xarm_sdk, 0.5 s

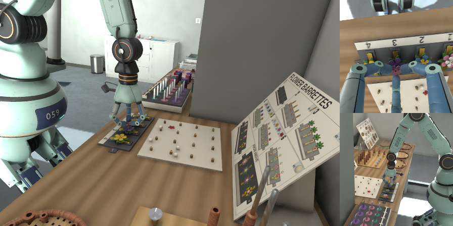R 355 1 44, 1 0 -100, 58 82 1, 18, tips 0 -18 132, 15 8 132, -14 7 132. Base. Camera 626 -591 383, -19 89 -41, 97 25 8
arm.set_servo_cartesian([355.0, 1.3, 43.8, 179.7, 0.6, 144.8])
arm.set_gripper_position(108)
arm.move_thumb(0.0, -18.4, 132.3)
arm.move_index(15.1, 8.1, 132.2)
arm.move_middle(-13.7, 7.4, 132.0)
base.move(0.0, 0.0, 0.0)

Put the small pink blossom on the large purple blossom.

arm.set_servo_cartesian([356.1, 3.5, 34.2, 179.7, 0.6, 144.8])
arm.set_gripper_position(19)
arm.move_thumb(0.0, -15.7, 130.7)
arm.move_index(11.3, 5.2, 129.4)
arm.move_middle(-11.4, 6.7, 130.3)
